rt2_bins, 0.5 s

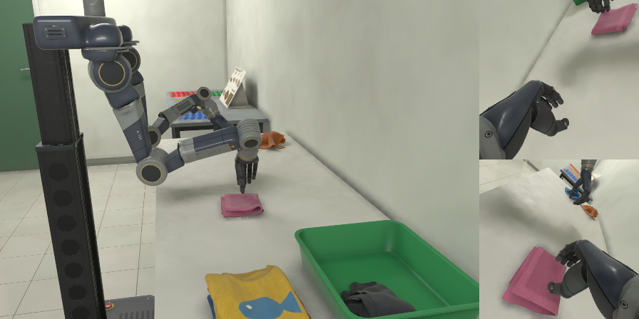R 451 -125 881, 0 3 -100, 12 99 3, 48, tips 15 15 125, 21 78 126, 4 78 126, -12 79 121, -27 80 109. L 455 289 891, 0 0 -100, -78 63 0, 32, tips 15 -23 125, 21 -70 125, 4 -70 125, -13 -70 121, -27 -73 109. Base. Camera 222 -1361 1377, 17 94 -31, 98 -18 -1

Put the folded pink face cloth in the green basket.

0 130 164 119 92 132 124 128 128 128 128 128 128 128 128 128 128 128 128 128 128 128 128 128 128 128 128 128 128 171 128 128 128 128 128 128 128 128 128 128 128 128 128 128 128 128 128 128
